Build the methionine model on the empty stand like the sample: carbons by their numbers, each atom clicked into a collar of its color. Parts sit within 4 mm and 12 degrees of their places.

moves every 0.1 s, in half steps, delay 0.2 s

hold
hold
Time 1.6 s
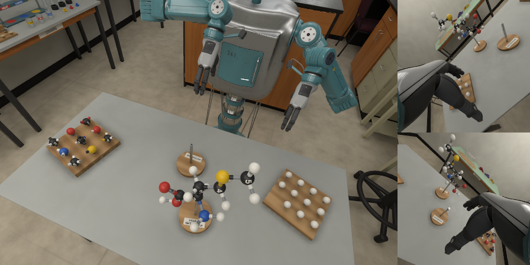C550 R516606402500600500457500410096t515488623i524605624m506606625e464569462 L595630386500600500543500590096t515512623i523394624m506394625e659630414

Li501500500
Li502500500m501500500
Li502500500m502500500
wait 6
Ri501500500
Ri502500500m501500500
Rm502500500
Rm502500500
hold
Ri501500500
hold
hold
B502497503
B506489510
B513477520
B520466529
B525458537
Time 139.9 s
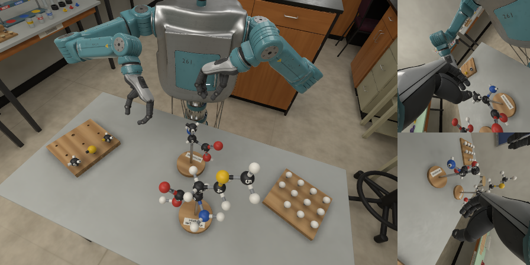C550 R452625375456582464584522450043t515518624i524576625m507576625e392597433 L516600376488598487594507468012t515466624i524440625m506440625e596593399

R406588537544490514500 L468540473508496491500
R416598537543488508500 L474538477507496493500
R427606535540488501500 L478534482506496495500
R442602531534488497500 L483532486506498495500
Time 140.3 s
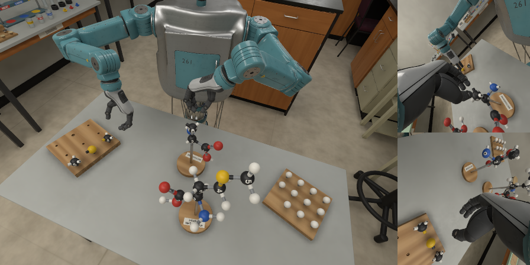C550 R430642383448585488583546468043t515518624i524576625m507576625e385598443 L509609370495600495596503471012t515466624i524440625m506440625e587594396

R458592522526490494500 L486530488506498495500
R468578514519492494500 L491530492
R474564509511494495500 L495528497501498498500
R482542505507498497500e499508504 L498520499
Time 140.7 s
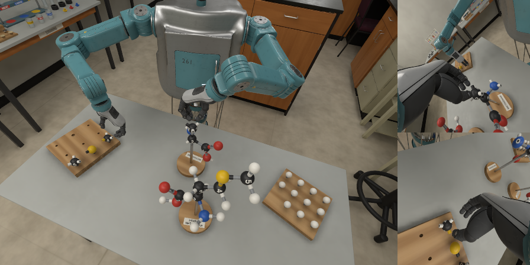C550 R419663390451587503586549485043t515518624i524576625m507576625e384604447 L505616367499600500596501473012t515466624i524440625m506440625e581596395

R492518502e499500502
R498504499500500500500e499494497
Re500498500 Le504492501
L502500501
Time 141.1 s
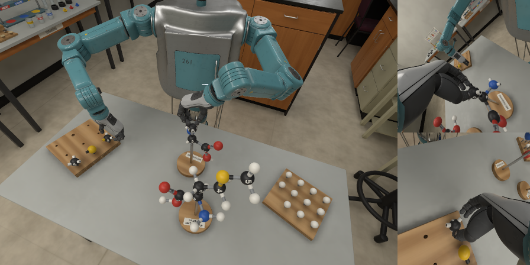C550 R416670391453588507587548489043t515518624i524576625m507576625e384606448 L505619367500600500596500474012t515466624i524440625m506440625e581598395

hold
hold
hold
R494510501 L500508500
R489522502 L500516500
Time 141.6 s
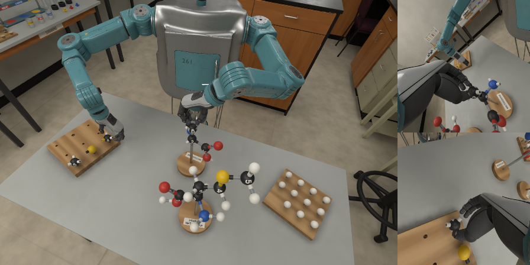C550 R416670391453588506587548489043t515518624i524576625m507576625e384606448 L505619367500600500596500474012t515466624i524440625m506440625e582597395

R484528501502500501500 L500518500501500498500
R487524501 L500512500
R492514502 L500508500
hold
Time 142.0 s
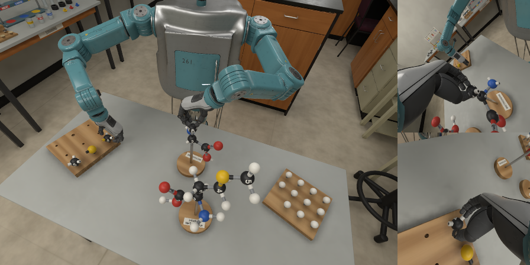C550 R414674391452588507587548489043t515518624i524576625m507576625e384607449 L505622367500600500596500474012t515466624i524440625m506440625e582598395

R500500500
L502502501
hold
hold
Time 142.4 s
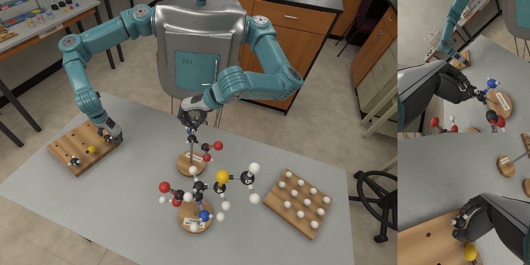C550 R413675391452588507587548489043t515518624i524576625m507576625e384608449 L505622367500600500596500474012t515467624i524440625m506439625e582599395

Lm500501501
Lm500502501
R503500499
hold
hold
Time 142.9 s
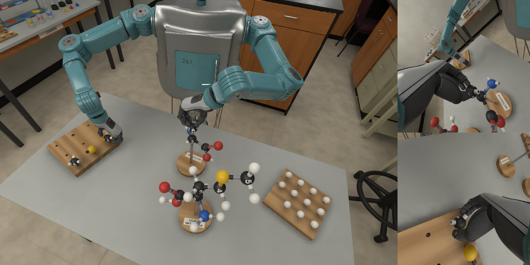C550 R413675391452588507587548489043t515518624i524576625m507576625e384608449 L505622367500600500596500474012t515467624i524440625m506440626e582599395

hold
R498502499t500505501i500495501m500495500 L503506499m501501499
R497504501t500510501i500490501 L503508499
Rt500505500i500490500m500495500
Rt500505500m500495500 Lm500501500
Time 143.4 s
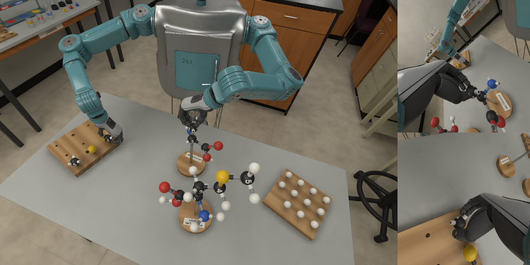C550 R413676391452588507587548489042t515519624i524576625m506575625e384608449 L505622367500600500596500474012t515467624i524440625m506440626e582599396

Rt500501500i500498500m500498500
Rt501506499i500497499m500499499 Lt500499500
Rt501510498i499495499m500498499
Rt501507498i499496499m500499499
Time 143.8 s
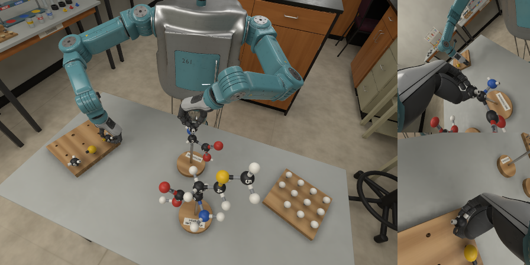C550 R413676391452588507587548489030t515524625i524568626m506569626e384608449 L505622367500600500596500474012t515467624i524440625m507440625e582599396

Lm499501500
Rt501505499
hold
hold
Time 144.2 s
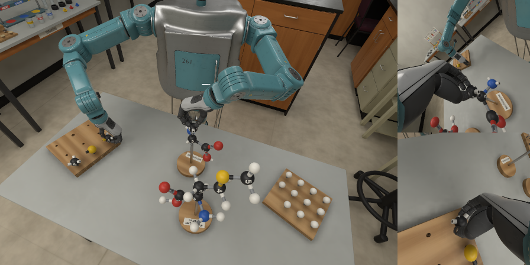C550 R413676391452588507587548489029t515525624i524568626m506570625e384608449 L505622367500600500596500474011t515466624i524440625m507440625e582599396

L503506499500492500500
L503506499500486500500
L503506499501488498500
hold
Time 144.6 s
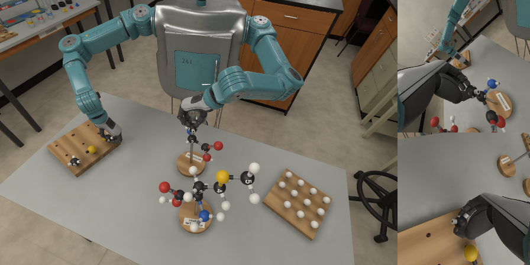C550 R413676391452588507587548489029t515525624i524568626m506570625e384608449 L505622367500600500597500475011t515466624i524440625m506440625e582599396

Lm501502500
Lt501500500
L503504499500500500500m501503499
hold
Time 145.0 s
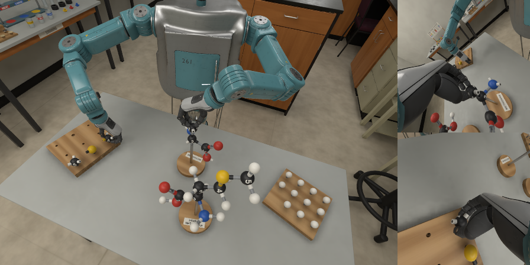C550 R413676391452588507587548489029t515525624i524568626m506570625e384608449 L505622367500600500598500480011t515466624i524440625m506439625e583599396

hold
hold
L503506499501494498500m499503499
L503506499501490498500
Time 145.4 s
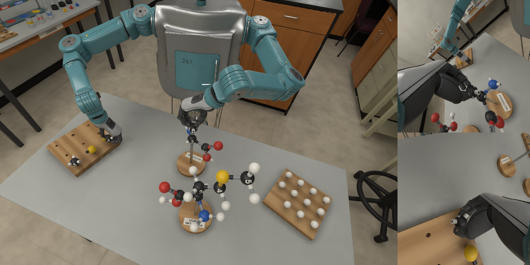C550 R413676391452588507587548489029t515525624i524568626m506570625e384608449 L505622367499600500598501480012t515466624i524440625m507440625e583599396

hold
Lm499503500
hold
hold
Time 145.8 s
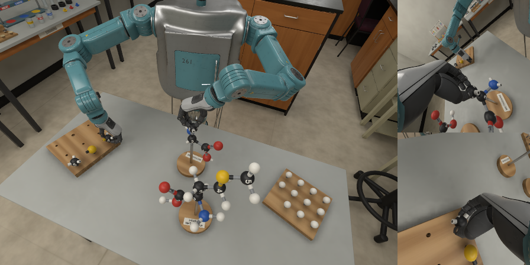C550 R413676391452588507587548489029t515525624i524568626m506570625e384608449 L505622367500600500599500485012t515466624i524440625m506440625e584599396

Lm500503499
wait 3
L502508501m501504498
L502514501
L503518499
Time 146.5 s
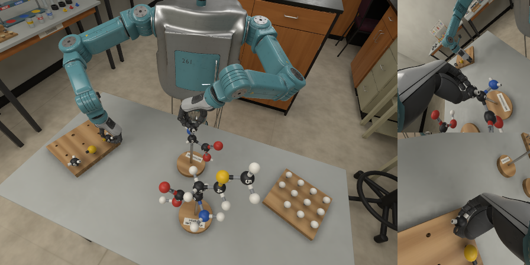C550 R413676391452588507587548489029t515525624i524568626m506570625e384608449 L505622367500600500599500485012t515466624i524440625m506440626e584600396

L504520501
L504524501t499500501i500499501
L504528501
L504530501m500505499
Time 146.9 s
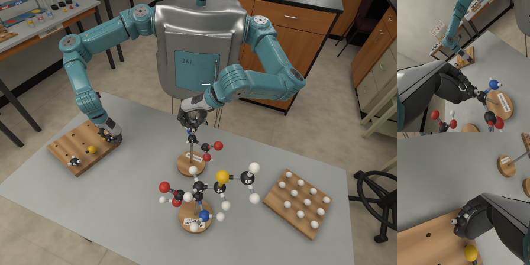C550 R413676391452588507587548489029t515525624i524568626m506570625e384608449 L505623367499600500599501485011t516466624i524441625m507439625e584600396

L504532498
L504532498i501498501m500505499
R499500497 L506532499t500498500i501497501
hold
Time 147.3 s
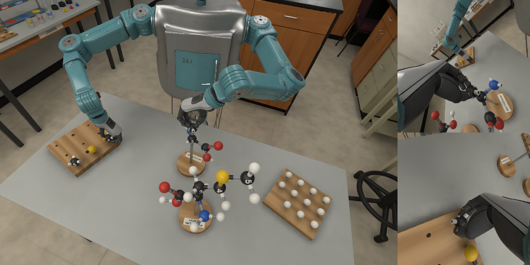C550 R413676391452588507587548489029t515525624i524568626m506570625e384608449 L504623367498600499599501485012t515467625i523442625m507440625e584600396

Lt500498499
Li501496501
R501486498 L503524499502500497500t500502499i500491501m500500499
R501464498498498499500 L502508501501500498500t500509499i501484500m499493499
